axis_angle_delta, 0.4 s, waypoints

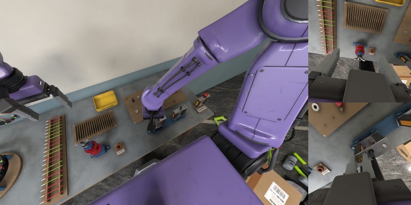R 325 -135 117, -1 0 -100, -38 -93 0, 16. L 443 201 312, 0 0 -100, 0 -100 0, 94. Base. Head -27 55. Camera 115 -33 620, 52 -26 -82, -45 -89 0

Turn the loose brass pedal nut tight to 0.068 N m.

right position: 0.0 0.0 0.0; rotation: 0.01 0.00 1.00 62.1
left position: 0.0 0.0 0.0
base: 0.0 0.0 0.0
